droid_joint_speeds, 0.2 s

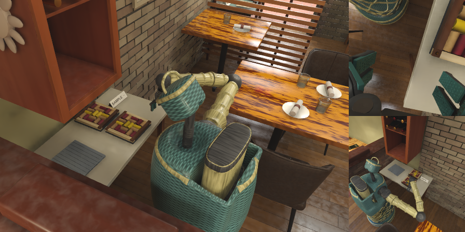R joints 103 85 97 142 -74 -101 -37, 426 -353 104, 0 0 -100, 100 10 0, 112. Torso joints 406. Base. Camera -338 755 1202, 40 -66 -64, -83 -55 5

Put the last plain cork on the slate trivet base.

[0.01, 0.02, 0.00, 0.01, 0.00, -0.01, -0.02, 0.00, 0.000, 0.000, 0.000, 0.00]
